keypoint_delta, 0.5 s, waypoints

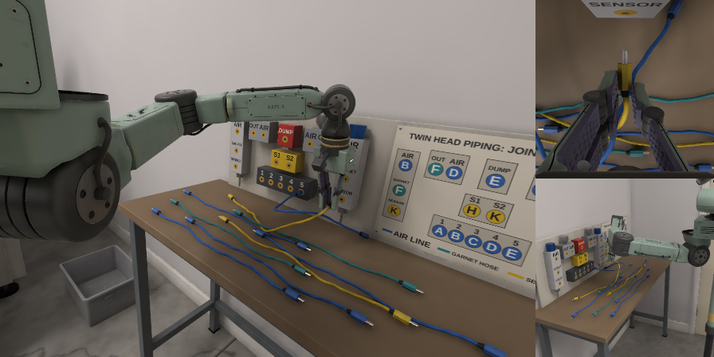R 179 234 605, 12 98 14, 78 0 -63, 14. Base. Camera 353, 2 29 96, 100 -8 0

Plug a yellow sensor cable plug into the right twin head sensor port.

R515501518514498496493498513
